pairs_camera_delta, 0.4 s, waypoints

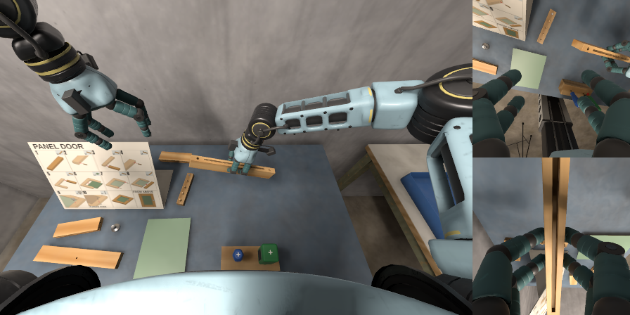R -5 27 585, -33 52 79, 2 84 -54, 13, tips 19 -11 130, 19 18 131, -19 17 131, -19 -12 130. L -237 -55 365, 12 54 83, 95 -32 7, 68, tips 19 42 132, 19 -42 131, -19 -42 131, -19 42 131. Base. Head 0 55. Camera 721, 0 -57 -82

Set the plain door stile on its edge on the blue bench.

R: position x=-4 y=+69 z=+96 rotation rx=-10.2 ry=+39.4 rz=+33.3 grip=-13 thumb thumb_x=+0 thumb_y=+27 thumb_z=-16 index index_x=+0 index_y=-40 index_z=-27 middle middle_x=+0 middle_y=-40 middle_z=-26 ring ring_x=+0 ring_y=+36 ring_z=-27 | L: position x=-35 y=+19 z=-12 rotation rx=-1.8 ry=-7.4 rz=+1.8 grip=+1 index index_x=+0 index_y=+0 index_z=+0 middle middle_x=+0 middle_y=+0 middle_z=+0 ring ring_x=+0 ring_y=+0 ring_z=-1 | base forward=+0 left=+0 turn_left=+0.0 | head pan=+0.2 tilt=+0.0
